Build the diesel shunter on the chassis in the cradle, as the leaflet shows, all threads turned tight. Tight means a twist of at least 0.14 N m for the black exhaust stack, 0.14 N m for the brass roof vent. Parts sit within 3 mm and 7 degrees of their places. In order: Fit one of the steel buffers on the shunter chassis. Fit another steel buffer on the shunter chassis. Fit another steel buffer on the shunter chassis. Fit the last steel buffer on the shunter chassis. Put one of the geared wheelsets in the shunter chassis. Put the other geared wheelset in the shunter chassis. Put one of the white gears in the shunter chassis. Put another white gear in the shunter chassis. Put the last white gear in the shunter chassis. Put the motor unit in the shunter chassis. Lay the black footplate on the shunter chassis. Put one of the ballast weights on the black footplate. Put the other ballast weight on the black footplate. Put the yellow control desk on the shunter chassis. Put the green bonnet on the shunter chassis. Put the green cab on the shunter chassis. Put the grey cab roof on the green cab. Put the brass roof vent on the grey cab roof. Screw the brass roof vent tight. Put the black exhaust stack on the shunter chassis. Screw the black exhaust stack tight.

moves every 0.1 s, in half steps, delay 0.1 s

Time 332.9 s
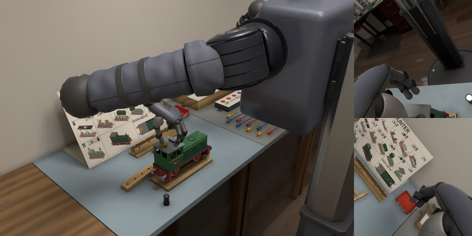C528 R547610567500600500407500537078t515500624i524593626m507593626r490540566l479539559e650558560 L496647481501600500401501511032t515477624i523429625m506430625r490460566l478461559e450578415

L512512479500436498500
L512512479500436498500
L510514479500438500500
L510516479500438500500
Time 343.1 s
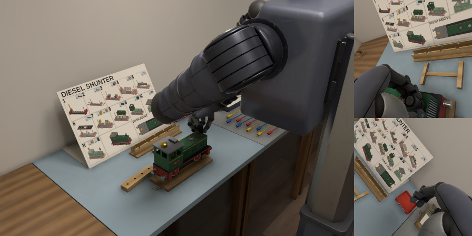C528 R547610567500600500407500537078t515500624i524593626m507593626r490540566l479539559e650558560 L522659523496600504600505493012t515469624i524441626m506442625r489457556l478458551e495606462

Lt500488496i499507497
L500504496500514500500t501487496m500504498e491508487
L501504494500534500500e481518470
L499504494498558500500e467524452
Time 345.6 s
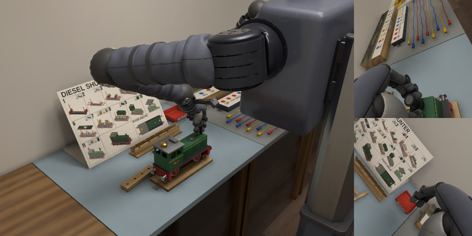C528 R546610567500600500407500537078t515500624i524593626m507593626r490540566l479539559e650558560 L521660523505600503460505409016t514470624i524438626m506440625r489457556l478458551e460573449

Lt500505500i500493500m500492500r500500503l501502502
Lt500503501i500495500r500501504l500501503
Lr500502507l501502506
Lt501500500l500500504
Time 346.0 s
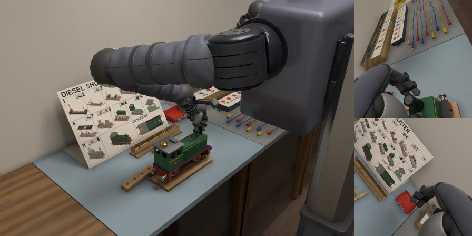C528 R547610567500600500407500537078t515500624i524593626m507593626r490540566l479539559e650558560 L522660523505600503460505409027t514474624i524432626m506433625r490459560l478460554e460573449

Lr500499503l500500502
Lr500500502l500500502
Lr500500502
Li500501500
Ll501500501
Lr500501501
Le499516490
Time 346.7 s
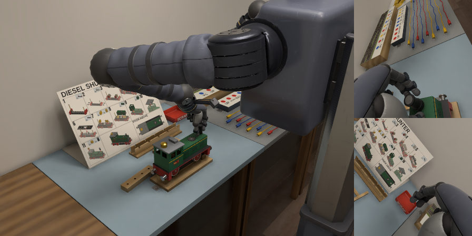C528 R547610567500600500407500537078t515500624i524593626m507593626r490540566l479539559e650558560 L521660523505600503460505409026t515474624i524433626m506432625r490459565l478460559e460573449

Ll500501501e497540473
Le500558464
L500500498e505564460
Le511566461
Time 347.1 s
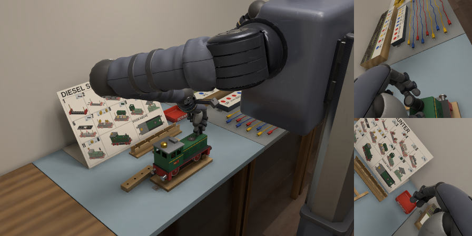C528 R547610567500600500407500537078t515500624i524593626m507593626r490540566l479539559e650558560 L522660523505600503460505409026t515474624i524433626m506432625r490460566l478461560e460584442

L500500500l501500500e516568462
Le522568462
Le528568465
Le534568466
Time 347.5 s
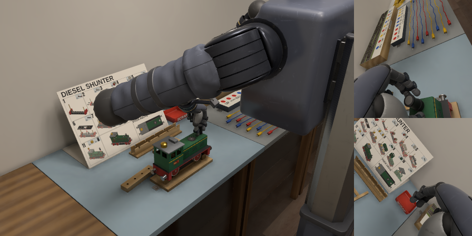C528 R547610567500600500407500537078t515500624i524593626m507593626r490540566l479539559e650558560 L522660523506600503460505409026t515474624i524433626m506432625r490460566l479461560e465599434

Le533556472
hold
hold
hold
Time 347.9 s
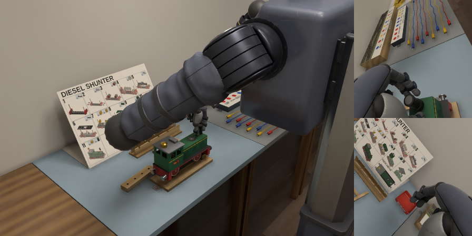C528 R547610567500600500407500537078t515500624i524593626m507593626r490540566l479539559e650558560 L522660523505600503460505409026t515474624i524433626m506432625r490460566l479461560e469606430

L502502500495496506500
L504502500493490511500
L504496500497476508500
L500490500502462502500
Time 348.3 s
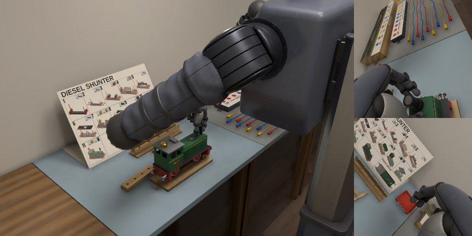C528 R546610567500600500407500537078t515500624i524593626m507593626r490540566l479539559e650558560 L522660523500600500465500406026t515474624i524433626m506432625r490460566l479461560e471608432

L498492500502444500500
L500496498502426498500
L502498496500414500500
L504500496500406500500
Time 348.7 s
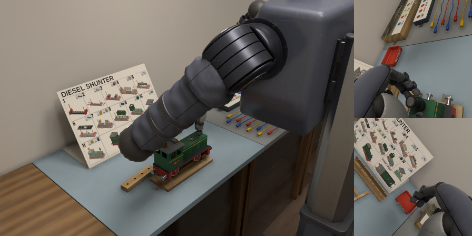C528 R546610567500600500407500537078t515500624i524593626m507593626r490540566l479539559e650558560 L521659523501600501512501401026t515474624i524433626m506432625r490460566l479461560e483619429

L506500499500400502500e599546529
L506502501498400502500t500497500i500505500m500504500
L504504502498416502500t500496500i500506500m500505500e583518546
L502506502498434500500i500506500m500505500e545496547
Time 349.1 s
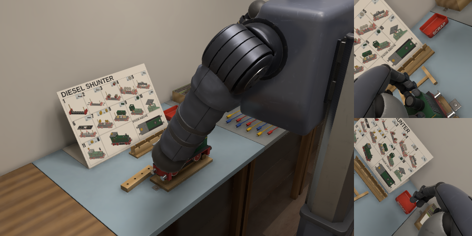C528 R547610567500600500407500537078t515500624i524593626m507593626r490540566l479539559e650558560 L522659522500600501575500434023t515472624i524435626m506434625r490460566l479461560e503626437

L500506502498456500500t500497501i500506500m500505500e513486542
L500506502498476500500t500497500i500501499m500505500e497484530
L500504500498490500500t500496500m500505500e490488519
Lt500498499i500503499m500501499
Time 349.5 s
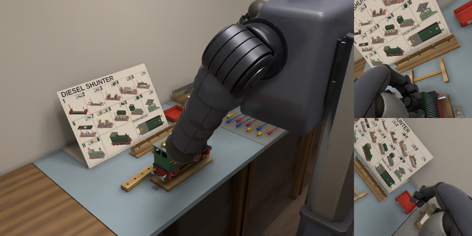C528 R546610567500600500407500537078t515500624i524593626m507593626r490540566l479539559e650558560 L522660523500600500591500459014t515469625i524440625m506440626r490460566l479461560e504623444

L500500500500506500500t500494498i499506499m500503498r500500499l500500499e483492506
L500500498500514500500t501490497i499507499m500504497r500500497l501500497e473488503
L500500498500530500500m500505498
L502498496500552500500r500500497l501499497
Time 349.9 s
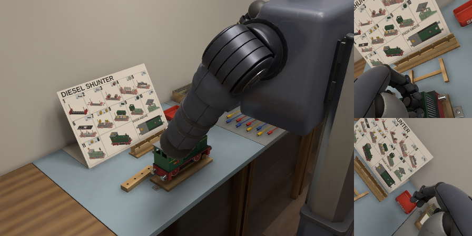C528 R547610567500600500407500537078t515500624i524593626m507593626r490540566l479539559e650558560 L522660523500600500588500452012t515468624i524441626m506440625r490460564l479461558e498621443

L500496496500576500500t500492498r500500497l501500497e423478467
L498496496502594500500i499506498
L496496498502602498500t499491498i499507498m500505498r500500497l500500498
L496496500502602498500t499490497i498508497r500499497l500500498
